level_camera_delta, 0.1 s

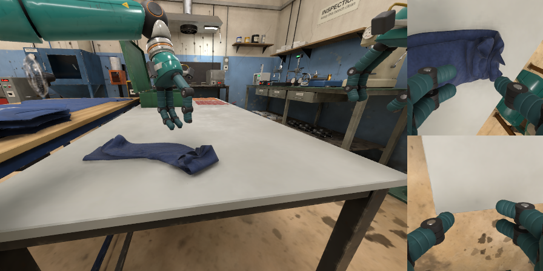R 339 28 293, -1 98 18, -18 -18 97, 44, tips 0 -31 146, 12 30 146, -12 30 147. L -54 80 330, 27 91 -31, 62 -42 -67, 40, tips 0 29 145, 12 -28 147, -12 -28 147. Base. Head 0 20. Camera 174, 0 34 94, 100 0 0

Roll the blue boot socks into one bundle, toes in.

R500500500500500500501t500500500i500501500m500500500 L503501497502500502502t500500500i500498500m500500500 B500500500 E500500
